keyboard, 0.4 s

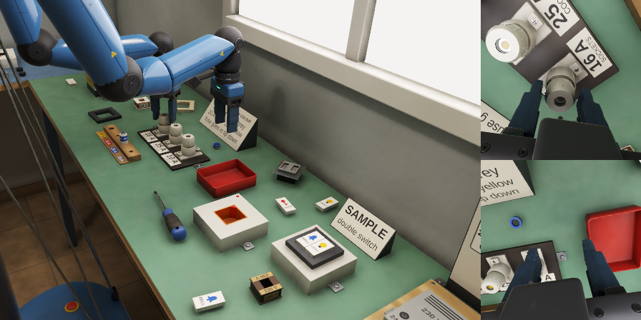R -16 511 1077, 0 100 0, 53 0 -85, 53. L -209 570 1232, 0 100 0, -95 0 32, 45. Base. Camera 635, 2 50 86, 100 -4 0

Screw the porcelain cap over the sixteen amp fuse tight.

L> q50
